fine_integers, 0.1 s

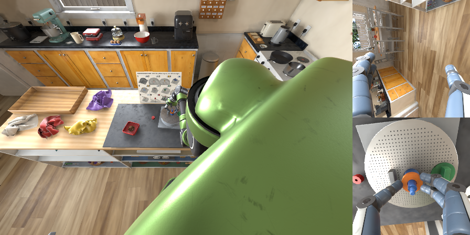R 468 -536 112, -1 1 -100, -84 -54 1, 31, tips 0 -24 145, 12 24 146, -12 24 146. L 408 408 267, 71 41 -57, -49 -28 -82, 126, tips 0 75 145, 12 -74 147, -12 -74 147. Base. Head -54 56. Camera 74 -59 922, 33 -45 -83, -81 -59 0
46782,-53621,11212,-27541,15050,284,3120,0,-2418,14472,1151,2402,14602,-1152,2422,14617,40800,40766,26655,-19382,11195,-5846,12610,0,7518,14543,1151,-7407,14654,-1152,-7407,14654,0,0,0,-9383,9738

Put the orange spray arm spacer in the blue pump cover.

46794,-53629,11201,-27540,15049,289,3040,0,-2471,14473,1151,2457,14652,-1151,2429,14618,40813,40762,26654,-19390,11202,-5838,12610,0,7519,14542,1151,-7410,14652,-1152,-7410,14652,3,-2,2,-9373,9737
